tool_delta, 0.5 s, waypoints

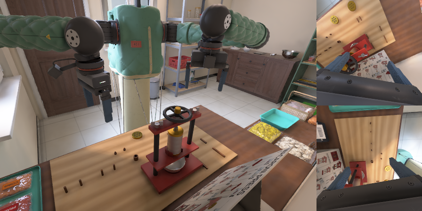R -177 255 423, 0 100 0, -70 0 71, 110. L 170 214 538, 0 100 0, 99 0 -16, 108. Base. Camera 571, 1 49 87, 100 -3 0

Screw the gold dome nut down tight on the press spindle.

R501500500 L527526499500501500500
